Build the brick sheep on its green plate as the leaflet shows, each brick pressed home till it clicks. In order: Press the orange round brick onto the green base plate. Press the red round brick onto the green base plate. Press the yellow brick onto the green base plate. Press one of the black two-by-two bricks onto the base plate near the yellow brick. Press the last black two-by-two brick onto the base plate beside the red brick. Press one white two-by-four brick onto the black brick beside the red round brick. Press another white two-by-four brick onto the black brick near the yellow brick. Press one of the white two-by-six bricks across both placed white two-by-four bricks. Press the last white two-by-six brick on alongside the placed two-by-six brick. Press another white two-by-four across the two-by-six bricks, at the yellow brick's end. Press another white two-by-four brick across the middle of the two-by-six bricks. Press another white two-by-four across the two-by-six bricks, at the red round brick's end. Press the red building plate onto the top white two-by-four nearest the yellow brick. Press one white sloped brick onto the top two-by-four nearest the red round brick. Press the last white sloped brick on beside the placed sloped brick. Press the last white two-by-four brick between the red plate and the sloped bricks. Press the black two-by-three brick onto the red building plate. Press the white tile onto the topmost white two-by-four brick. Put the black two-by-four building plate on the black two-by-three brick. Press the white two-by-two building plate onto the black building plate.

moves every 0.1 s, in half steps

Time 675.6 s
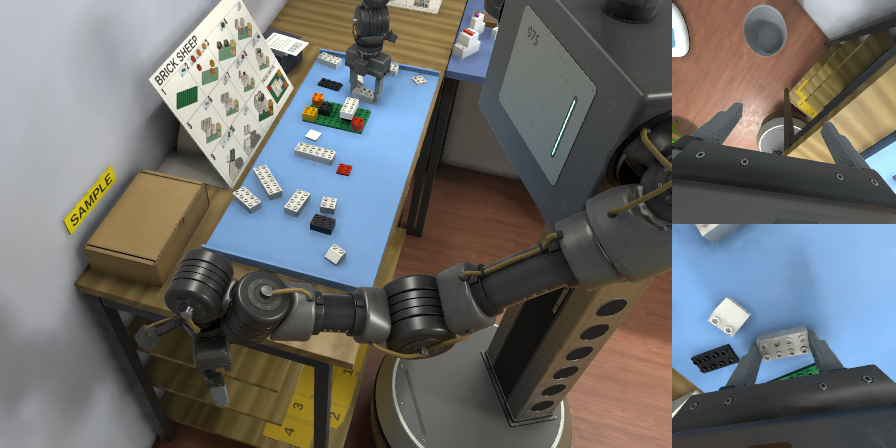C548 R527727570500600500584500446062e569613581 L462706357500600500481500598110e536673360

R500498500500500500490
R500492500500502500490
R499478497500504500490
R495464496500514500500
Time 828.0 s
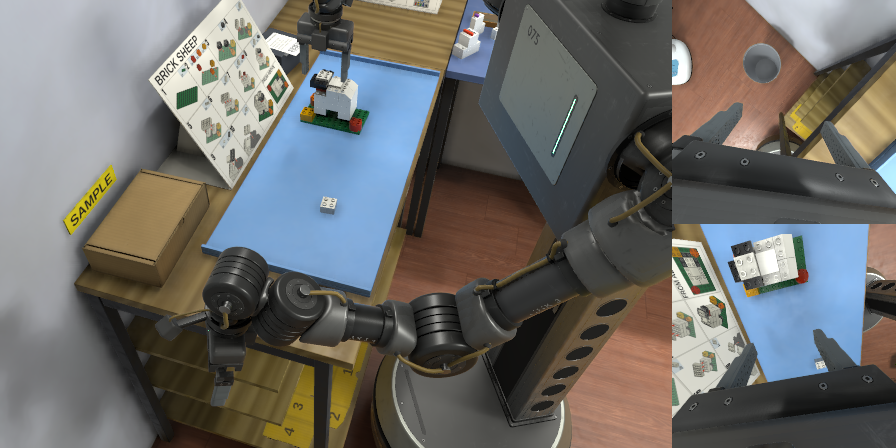C548 R500681522500600500595500470080e535598568 L460706356476597495481500598110e545681358

R500500500
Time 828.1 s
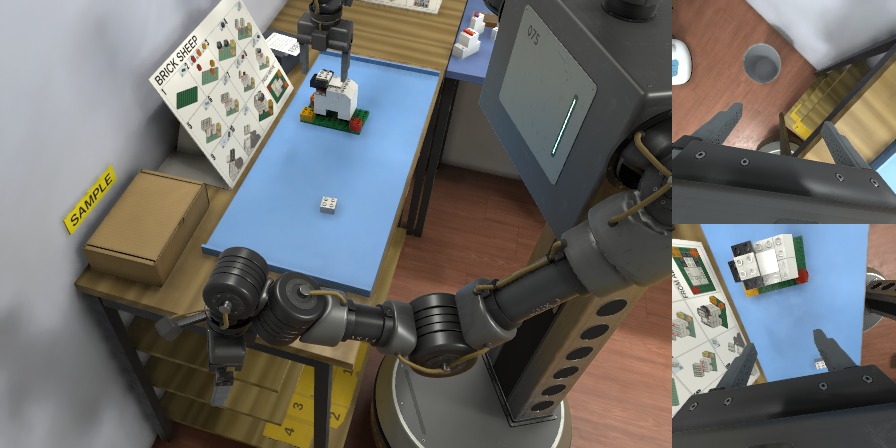C548 R500681522500600500595500470080e535598568 L460706356476597495481500598110e545681358

done
